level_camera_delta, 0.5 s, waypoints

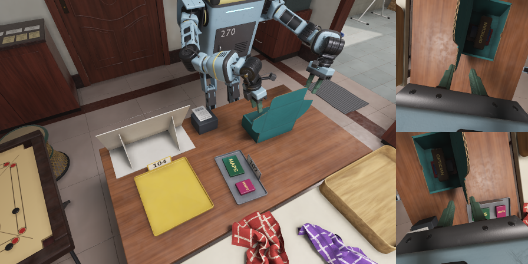R 258 659 770, 29 96 1, 40 -11 -91, 36. L 546 657 902, -19 96 -19, -41 10 91, 36. Base. Camera 916, -1 73 69, 100 2 0

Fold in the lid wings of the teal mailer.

R521556487511501505500 L496556477511500504500 B500500500
